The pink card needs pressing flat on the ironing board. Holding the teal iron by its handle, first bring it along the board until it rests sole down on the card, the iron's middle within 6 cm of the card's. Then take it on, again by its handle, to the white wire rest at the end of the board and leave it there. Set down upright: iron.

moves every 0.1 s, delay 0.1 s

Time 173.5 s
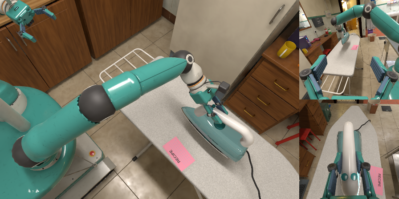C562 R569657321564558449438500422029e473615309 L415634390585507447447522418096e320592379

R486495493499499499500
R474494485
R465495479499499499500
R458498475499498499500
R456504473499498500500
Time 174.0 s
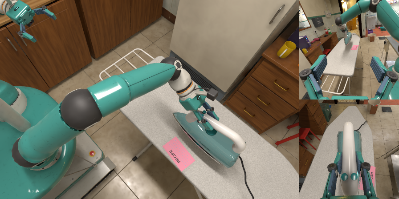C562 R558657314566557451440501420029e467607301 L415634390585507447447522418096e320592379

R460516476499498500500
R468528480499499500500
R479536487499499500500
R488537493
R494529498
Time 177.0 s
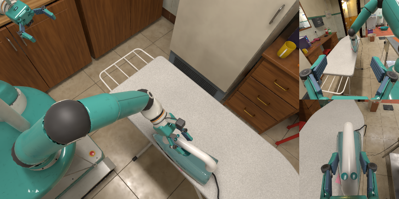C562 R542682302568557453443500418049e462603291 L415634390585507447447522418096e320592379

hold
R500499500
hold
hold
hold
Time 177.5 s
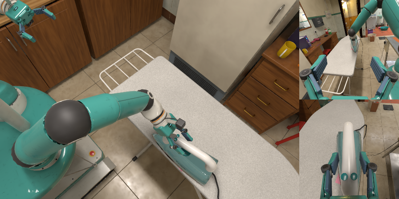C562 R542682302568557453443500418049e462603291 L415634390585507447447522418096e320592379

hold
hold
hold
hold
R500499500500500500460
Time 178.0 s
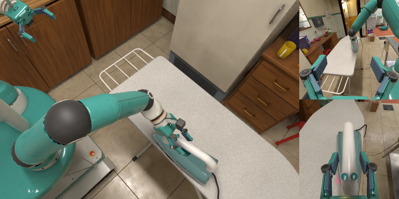C562 R542682302568557453443500418049e462603291 L415634390585507447447522418096e320592379

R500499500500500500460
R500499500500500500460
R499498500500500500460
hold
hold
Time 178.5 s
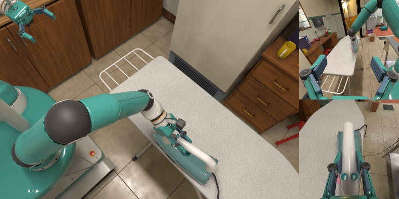C562 R542682302568557453443500418029e462603291 L415634390585507447447522418096e320592379

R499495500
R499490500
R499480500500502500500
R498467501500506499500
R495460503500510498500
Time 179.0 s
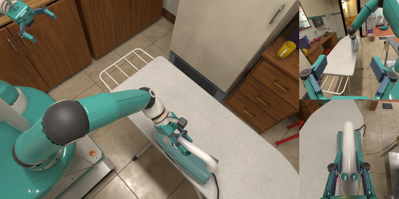C562 R542678302565558452441499419029e461602291 L415634390585507447447522418096e320592379

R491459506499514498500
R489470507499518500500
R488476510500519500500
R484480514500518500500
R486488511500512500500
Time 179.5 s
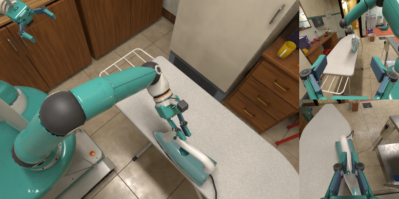C562 R537660306550557435421500439003e459601295 L415634390585507447447522418096e320592379

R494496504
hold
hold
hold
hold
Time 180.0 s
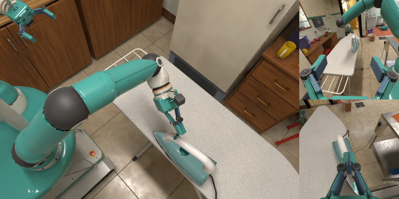C562 R534659308545557432417500445000e460602299 L415634390585507447447522418096e320592379

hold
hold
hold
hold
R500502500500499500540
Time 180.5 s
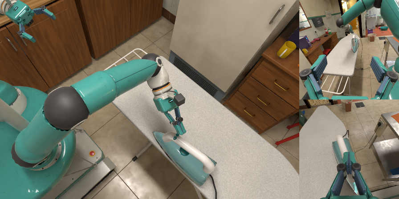C562 R534659308545557432417500445000e460602299 L415634390585507447447522418096e320592379

R500505500500497500540
R500507499500495500540
R500507498500494500540
R501507499500493500540
R501507499500493500536
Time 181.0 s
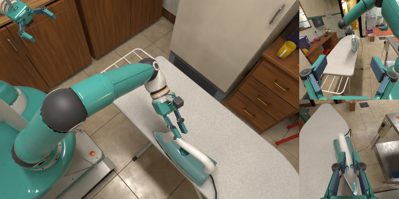C562 R534662308550557435421500439023e460602297 L415634390585507447447522418096e320592379

R501507499501493500500
R502507498501493500500
R503509498500491500500
R503513497500489500500
R505519495500490500500
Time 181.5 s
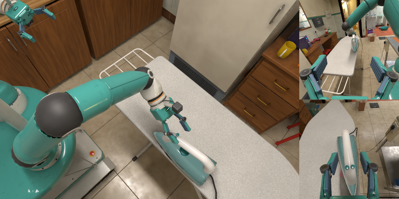C562 R536667307559557444431500427052e458600294 L415634390585507447447522418096e320592379

R507524493500494500500
R509525493500497500500
R509523493
R507517493
R504511495
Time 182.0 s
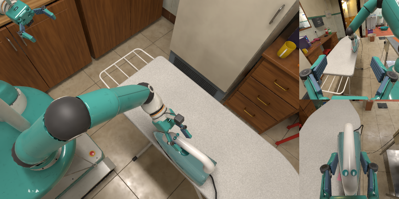C562 R540680304564557448437500422052e462603293 L415634390585507447447522418096e320592379

hold
R500501500
R500499500
R500499499500500500460
R500498499500500500460
R499498500500500500460
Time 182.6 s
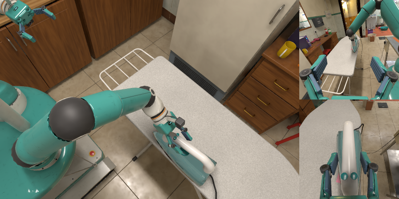C562 R541682303564557449437500422052e463604293 L415634390585507447447522418096e320592379

hold
R500499500500500500460
R500499500500500500464
hold
hold
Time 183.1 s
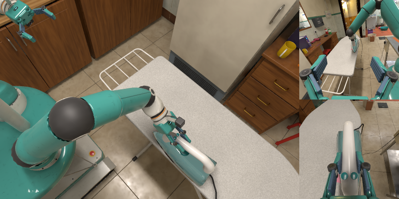C562 R541682303564557449437500422029e463604293 L414634390585507447447522418096e320592379

R500497499
R500492499
R499483500500501500500
R498470500500504499500
R496461502499508498500
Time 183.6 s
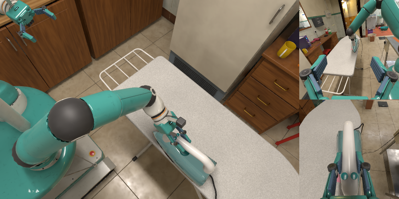C562 R541681303562559449437499422029e462603293 L415634390585507447447522418096e320592379

R493457505499512498500
R490460509499515498500
R487463512499516498500
R483470514499515498500
R480477515498513498500
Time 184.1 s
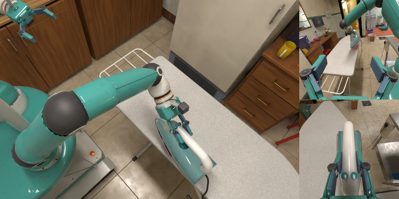C562 R537663306548559436421499439029e460602297 L415634390585507447447522418096e320592378

R481486514498510498500
R486492511498505498500
R492494507498502498500
hold
R498496501499500499500
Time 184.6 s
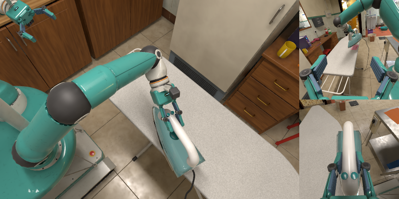C562 R529657312539558429412500452029e460603302 L415634390585507447447522418096e320592378

hold
R498495500498500499500
R498495500
hold
hold
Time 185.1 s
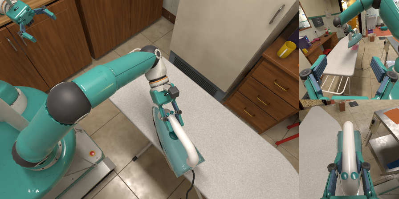C562 R529657312539558428412500452029e460603302 L415634390585507447447522418096e320592379

R498495500498500499500
hold
hold
R498495501
hold
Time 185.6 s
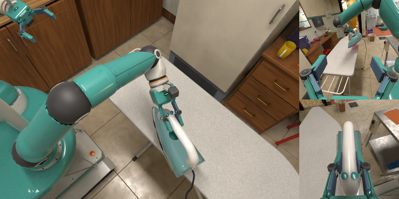C562 R529657312539557428412500452029e460603302 L415634390585507447447522418096e320592379

hold
hold
hold
hold
hold
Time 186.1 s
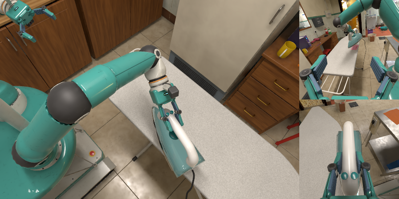C562 R529657312539557428412500452029e460603302 L415634390585507447447522418096e320592379

hold
hold
hold
hold
hold
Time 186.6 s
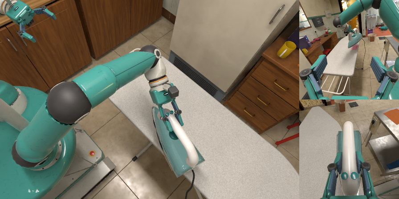C562 R529657312539557428412500452029e460603302 L415634390585507447447522418096e320592379

hold
hold
hold
hold
hold
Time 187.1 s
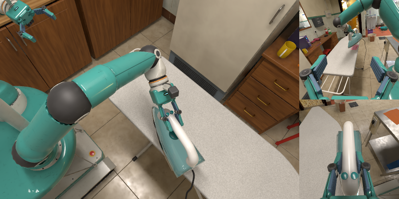C562 R529657312539557428412500452029e460603302 L415634390585507447447522418096e320592379

hold
hold
R494495505
R488495511
R479496522
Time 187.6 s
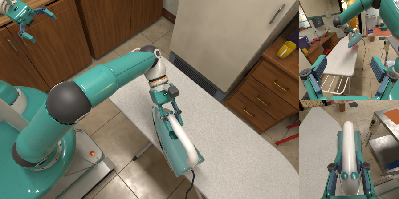C562 R528657313539557428412500452029e460603303 L415634390585507447447522418096e320592379

R471496530
R465496537
R462496540
R460496541
R461496541
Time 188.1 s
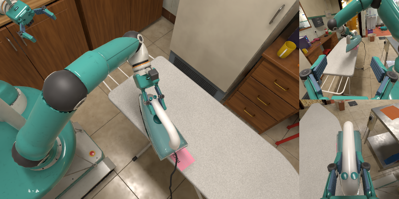C562 R513657329539558428412500452029e456602311 L415634390585507447447522418096e320592379

R465496543498496499500
R470496544498492499500
R480496540499487499500
R489496534499484499500
R496496528498482499500
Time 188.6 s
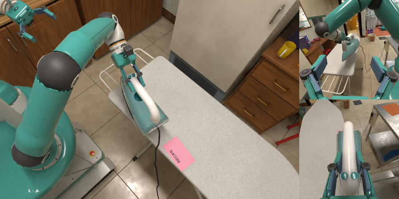C562 R496657351547557433418500443029e450602323 L415634390585507447447522418096e320592379

R499496525498481499500
R500496524499481499500
R500496524499481499500
R501495524499481499500
R501495524499481499500
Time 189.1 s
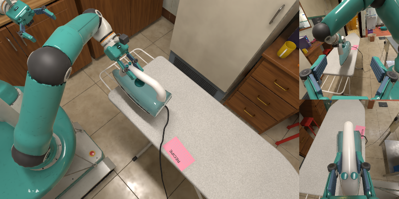C562 R495657364567557452442500418029e445601325 L415634390585507447447522418096e320592379

R500495525499481499500
R499496524499481499500
R499495524500481498500
R498495524500481498500
R497495524500481499500
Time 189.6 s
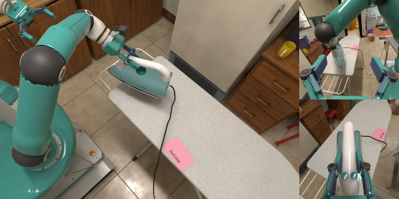C562 R496657377579557478474499404029e442599323 L415634390585507447447522418096e320592379

R496495523500481499500
R495495523500481499500
R494495523500480498500
R492495524501480498500
R491495523501480498500
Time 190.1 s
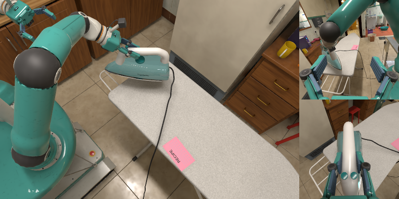C562 R494657390581558506508498400029e441597320 L415634390585507447447522418096e320592379

R491496523501480498500
R490497522502480498500
R489501521501481499500
R487504521500480499500
R487506520501480499500
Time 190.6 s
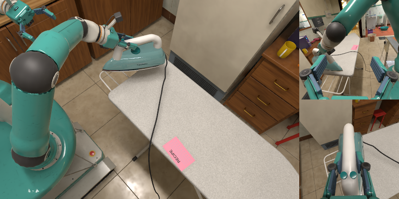C562 R489659402574558534542499409029e441596317 L415634390585507447447522418096e320592379

R486509520501481498500
R484514520500483498500
R483518520500486499500
R485515516500491500500
R490509510
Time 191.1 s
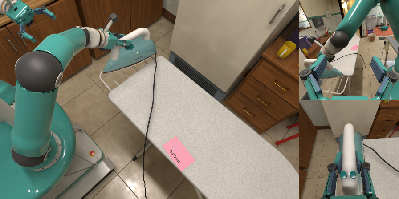C562 R481668413560557556569499427029e443597319 L415634390585507447447522418096e320592379

R495501504501499498500
hold
hold
hold
hold
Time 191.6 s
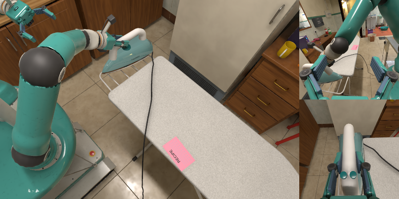C562 R479671416558558557570499429029e443599322 L415634390585507447447522418096e320592379

hold
hold
hold
hold
hold
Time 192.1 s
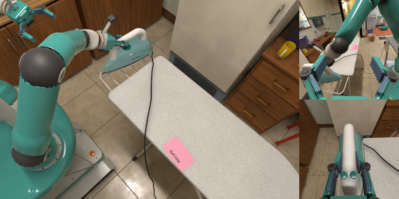C562 R479671416559558557570499429029e443599322 L415634390585507447447522418096e320592379

hold
hold
hold
hold
hold
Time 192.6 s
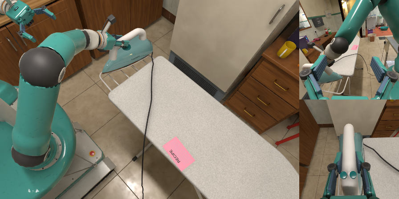C562 R479671416559558557570499429029e443599322 L415634390585507447447522418096e320592379

hold
hold
hold
hold
hold
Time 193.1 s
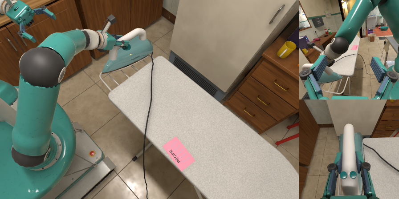C562 R479671416559558557570499429029e443599322 L415634390585507447447522418096e320592379

hold
hold
hold
hold
hold
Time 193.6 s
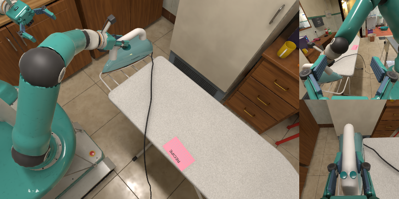C562 R479671416559558557570499429029e443599322 L415634390585507447447522418096e320592379

hold
hold
hold
hold
hold
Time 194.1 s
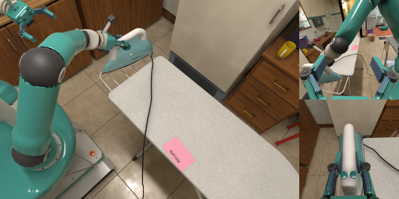C562 R479671416559558557570499429029e443599322 L415634390585507447447522418096e320592379

hold
hold
hold
hold
hold
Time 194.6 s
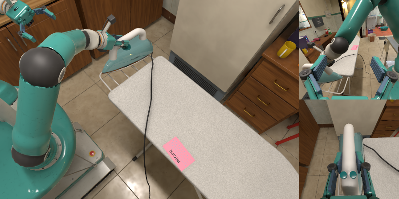C562 R479671416559558557570499429029e443599322 L415634390585507447447522418096e320592379

hold
hold
hold
hold
hold
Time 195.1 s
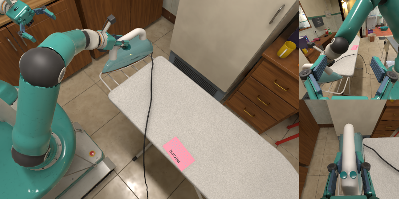C562 R479671416559558557570499429029e443599322 L415634390585507447447522418096e320592379

hold
hold
hold
hold
hold
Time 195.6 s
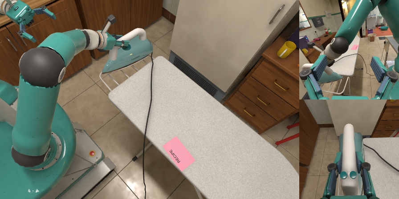C562 R479671416559558557570499429029e443599322 L415634390585507447447522418096e320592379

hold
hold
hold
hold
hold
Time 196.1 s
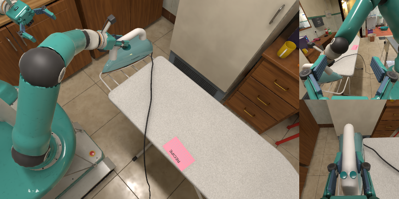C562 R479671416559558557570499429029e443599322 L415634390585507447447522418096e320592379

hold
hold
hold
hold
hold
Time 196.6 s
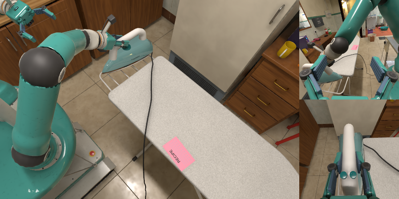C562 R479671416559558557570499429029e443599322 L415634390585507447447522418096e320592379

hold
hold
hold
hold
hold
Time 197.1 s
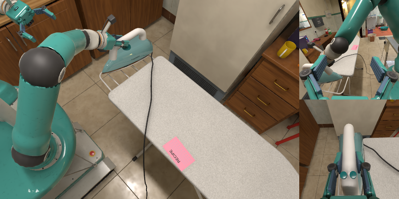C562 R479671416559558557570499429029e443599322 L415634390585507447447522418096e320592379

hold
hold
R498501500502499500500
R499509501504499502500
R499520501505498503500
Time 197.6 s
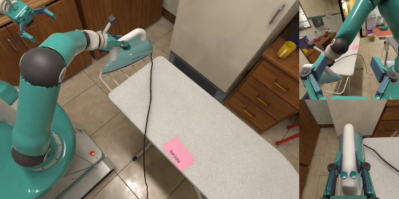C562 R479673416558557558571501429029e443599322 L415634390585507447447522418096e320592379

R499525500505498503500
R498523499
R498515499
R498509499
R499507499
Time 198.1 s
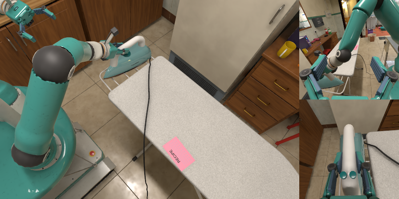C562 R479685417556556562571506430029e447603328 L415634390585507447447522418096e320592379

R500506500
R500505501
hold
hold
hold
hold
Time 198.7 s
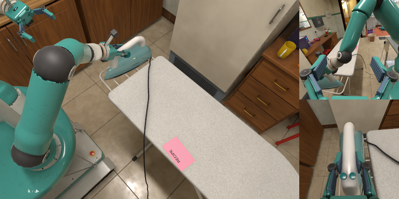C562 R479686416555556562571507430029e447604329 L414634390585507447447522418096e320592379

hold
R500497500500499499500
hold
R500497500
hold
hold
R499496499
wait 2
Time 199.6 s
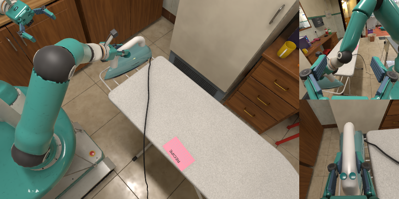C562 R478686416555556562571507430029e447603328 L415634390585507447447522418096e320592379

hold
R499496499
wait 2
R499496499
R500499500500500500522
R501501501500500501500
R502503501
R501504501500500501500
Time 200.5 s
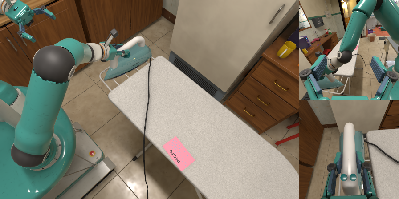C562 R479686416555556562571507430034e447603328 L414633390585507447447522418096e320592379

hold
hold
hold
hold
hold
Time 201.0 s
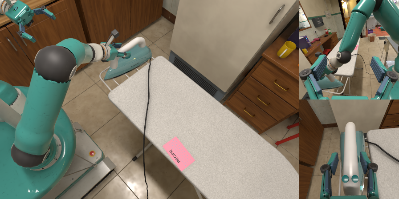C562 R479687417554557562571508430051e447604329 L415634390585507447447522418096e320592379

R498495498
R496490496
R493481492
R490472488500500500529
R487463484
R484458482
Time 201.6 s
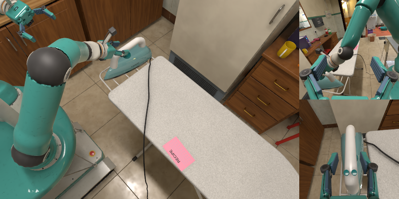C562 R477680413555557562571508430051e445600323 L415634390585507447447522418096e320592379

R484458483
R487463485
R491473490499500500500
R494483494
R497491498
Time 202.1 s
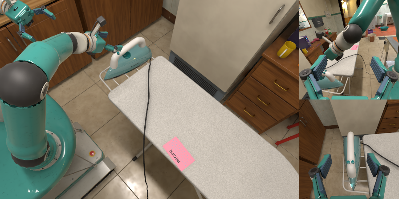C562 R470661405554557562571508430080e438592307 L414634390585507447447522418096e320592379

hold
hold
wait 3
R501499500
hold
hold
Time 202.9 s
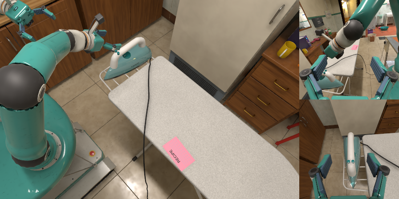C562 R469659405554557562571507430080e438592305 L414634390585507447447522418096e320592379

hold
hold
hold
hold
hold
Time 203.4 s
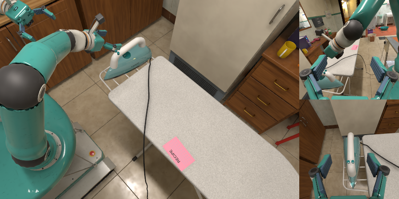C562 R469659405554557562571507430080e438592305 L415634390585507447447522418096e320592379

hold
hold
